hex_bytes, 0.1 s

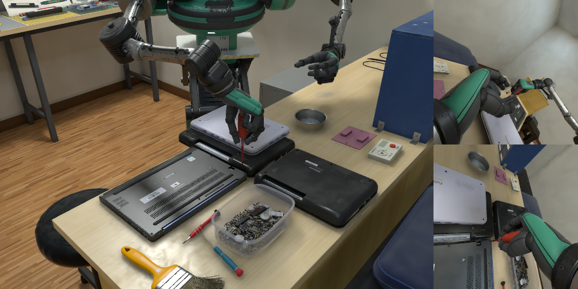R 52 465 807, -6 99 -10, 98 8 21, 9, tips 16 33 124, 24 59 125, 6 56 124, -10 43 56, -22 42 51. L 240 377 1041, -89 2 -46, -46 3 89, 42, tips 15 -18 124, 23 -75 126, 6 -75 125, -10 -40 66, -21 -39 60. Base. Camera 584, -1 51 86, 100 2 0

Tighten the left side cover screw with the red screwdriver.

8BF75D80081E810932FE78008008008008008008008008008008008008008008008008008008008008008FE800800800800800800800800800800800800800800800800800800
